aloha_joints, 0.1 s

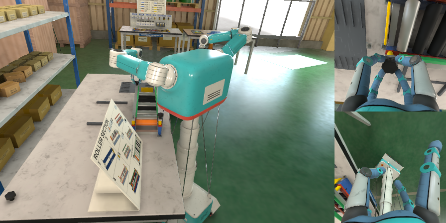R joints 53 117 -52 136 -72 75 43, 273 -423 1067, 1 1 -100, -99 12 -1, 32, tips 0 -23 123, 92 0 112, 0 23 123, -94 0 111. L joints 90 23 -81 71 -86 82 -103, 502 26 986, 0 -1 -100, -98 -19 1, 34, tips 0 24 123, 23 0 124, 0 -23 123, -24 0 123. Torso joints 496. Base. Camera -653 960 1586, 58 -65 -49, -72 -69 6
[1.571, 0.399, -1.411, 1.240, -1.500, 1.432, -1.806, 0.27, 0.000, 0.024, 0.123, 0.023, 0.000, 0.124, 0.000, -0.023, 0.123, -0.024, 0.000, 0.123, 0.925, 2.037, -0.911, 2.374, -1.252, 1.311, 0.753, 0.25, 0.000, -0.023, 0.123, 0.092, 0.000, 0.112, 0.000, 0.023, 0.123, -0.094, 0.000, 0.111, 0.496, 0.000, 0.000, 0.000]

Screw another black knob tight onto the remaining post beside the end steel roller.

[1.577, 0.401, -1.420, 1.248, -1.498, 1.423, -1.360, 0.29, 0.000, 0.026, 0.123, 0.025, 0.000, 0.123, 0.000, -0.024, 0.123, -0.025, 0.000, 0.122, 0.925, 2.036, -0.911, 2.374, -1.252, 1.311, 0.754, 0.26, 0.000, -0.022, 0.123, 0.096, 0.000, 0.108, 0.000, 0.023, 0.123, -0.097, 0.000, 0.108, 0.496, 0.000, 0.000, 0.000]
